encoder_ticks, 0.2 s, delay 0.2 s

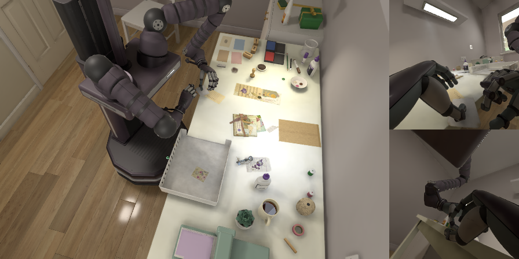R joints 12 107 7 110 -98 -75 -35, 247 228 10, -1 95 -31, 0 31 95, 15, tips 15 19 139, 15 64 140, 7 35 80, -9 32 71, -22 32 63. L joints 48 65 -26 132 -95 -94 -3, 319 262 33, 40 -69 -61, -77 11 -63, 53, tips 16 -7 137, 21 -75 141, 4 -75 141, -12 -75 136, -28 -77 121. Torso joints 539. Camera 786 -651 1131, -28 48 -83, 86 52 0
2190,3265,2128,3299,935,1196,1650,15,15,19,139,15,64,140,7,35,80,-9,32,71,-22,32,63,2599,2792,1757,3545,962,982,2010,53,16,-7,137,21,-75,141,4,-75,141,-12,-75,136,-28,-77,121,539

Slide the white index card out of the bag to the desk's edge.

2214,3296,2176,3291,1003,1205,1588,9,15,24,139,15,60,140,7,35,80,-9,32,71,-22,32,63,2588,2762,1742,3561,953,974,2024,61,14,2,137,21,-75,141,4,-75,141,-12,-75,136,-28,-77,121,539
